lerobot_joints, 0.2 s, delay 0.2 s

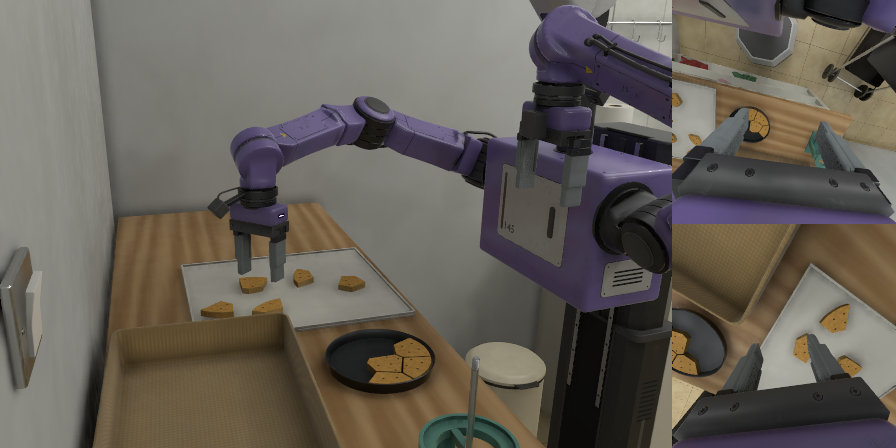R joints 113 13 63 57 90 101 -33, 623 -97 122, 1 4 -100, 63 -78 -2, 63. L joints 157 61 79 125 90 141 -164, 260 200 318, 0 0 -100, 0 100 0, 94. Torso joints 686. Base. Camera 866 954 566, -33 -89 -32, -94 34 1
{"right_j1.pos": 112.8, "right_j2.pos": 13.5, "right_j3.pos": 63.4, "right_j4.pos": 57.3, "right_j5.pos": 89.9, "right_j6.pos": 101.3, "right_j7.pos": -32.8, "right_grip.pos": 67, "left_j1.pos": 156.6, "left_j2.pos": 60.7, "left_j3.pos": 79.1, "left_j4.pos": 124.5, "left_j5.pos": 90.5, "left_j6.pos": 140.6, "left_j7.pos": -163.7, "left_grip.pos": 100, "t1.pos": 686.5, "forward.pos": 0.0, "left.pos": 0.0, "turn_left.pos": 0.0}

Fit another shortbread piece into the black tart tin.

{"right_j1.pos": 104.0, "right_j2.pos": 12.8, "right_j3.pos": 60.7, "right_j4.pos": 41.9, "right_j5.pos": 89.0, "right_j6.pos": 98.0, "right_j7.pos": -36.8, "right_grip.pos": 67, "left_j1.pos": 156.6, "left_j2.pos": 60.7, "left_j3.pos": 79.1, "left_j4.pos": 124.5, "left_j5.pos": 90.5, "left_j6.pos": 140.7, "left_j7.pos": -163.7, "left_grip.pos": 100, "t1.pos": 686.4, "forward.pos": 0.0, "left.pos": 0.0, "turn_left.pos": 0.0}
